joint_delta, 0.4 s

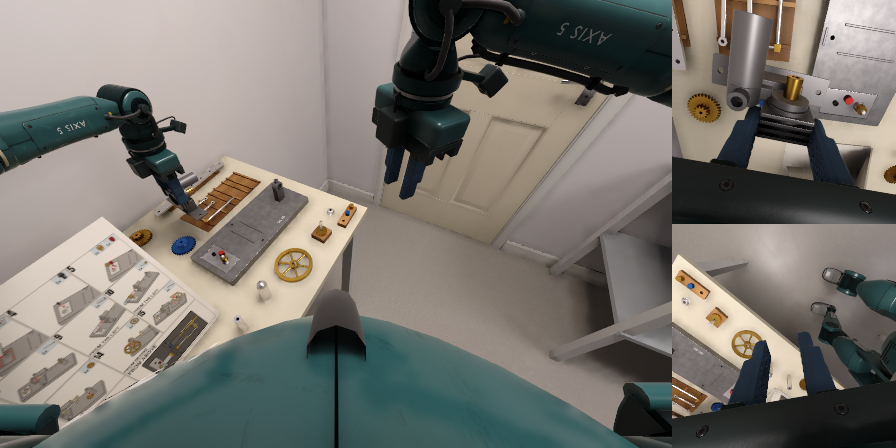R joints 101 33 -83 109 -76 99 -40, 396 -93 343, -1 0 -100, -88 -47 1, 28. L joints 88 47 -100 63 -88 83 -18, 554 387 169, -6 4 -100, -56 -83 0, 44. Torso joints 490. Base. Head 0 50. Camera 107 1 593, 64 0 -77, 0 -100 0

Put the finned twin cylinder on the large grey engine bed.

R501501501502501500501500 L479399494523489486655490 B500500500
